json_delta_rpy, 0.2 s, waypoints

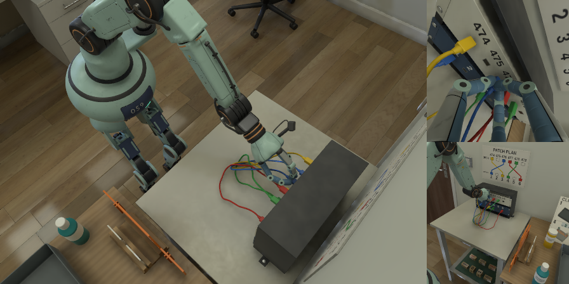R 691 63 157, 86 -1 -51, 25 -87 43, 3, tips 0 -12 145, 0 1 139, -11 10 145. Base. Camera 825 -349 1016, -38 35 -86, 74 67 -5

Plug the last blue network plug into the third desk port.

{"arm": {"position": {"x": -1.9, "y": -0.7, "z": -1.0}, "rotation": {"roll": 0.0, "pitch": 0.0, "yaw": 0.1}, "grip": 0.07, "thumb": {"thumb_x": 0.0, "thumb_y": 20.8, "thumb_z": -12.0}, "index": {"index_x": -12.4, "index_y": -7.3, "index_z": -9.3}, "middle": {"middle_x": 25.1, "middle_y": -17.4, "middle_z": -19.5}}, "base": {"forward": 0.1, "left": 0.0, "turn_left": 0.0}}
